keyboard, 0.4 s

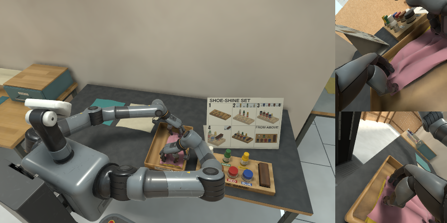R -20 967 697, -3 100 1, -96 -3 27, 42, tips 16 18 124, 26 76 125, 6 76 125, -13 40 67. L 18 968 891, 3 100 -2, -97 3 26, 34, tips 16 -22 123, 26 -72 125, 6 -72 125, -13 -40 67. Base. Camera 994, -2 66 75, 100 3 0

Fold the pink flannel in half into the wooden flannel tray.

R> d1 f1 s4 e4 z8 thumb 1 -6 0 index 0 4 0 middle 0 4 0 L> d3 z8 thumb 1 5 0 index 0 -3 0 middle 0 -6 0
